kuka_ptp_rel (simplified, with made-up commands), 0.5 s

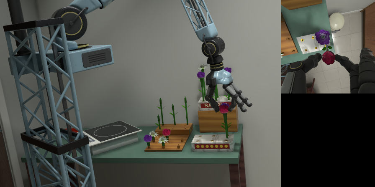R joints 21 56 -15 109 48 15 -1, 576 -345 209, 6 -5 -100, 27 -96 7, 38, tips 0 -32 176, 30 108 170, 0 29 178, -30 100 174. Torso joints 846. Camera -714 -1321 666, 63 75 -21, 74 -66 -13

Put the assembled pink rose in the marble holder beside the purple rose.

PTP_REL {A1 2.49, A2 1.07, A3 2.54, A4 -0.53, A5 -0.42, A6 -1.53, A7 -0.67}
GRIP(22.8)
